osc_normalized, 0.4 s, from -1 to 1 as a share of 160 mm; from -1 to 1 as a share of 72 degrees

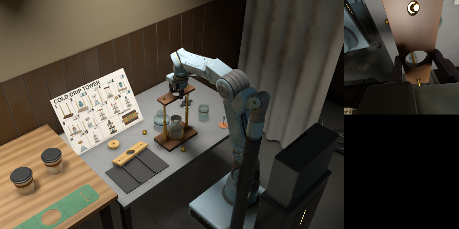R 472 -6 282, 0 1 -100, 100 0 0, 57. Base. Camera -513 946 1285, 57 -52 -63, -67 -74 0

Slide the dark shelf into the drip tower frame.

[0.000, 0.000, -0.289, 0.000, 0.000, 0.000, -0.33, 0.000, 0.000, 0.000]
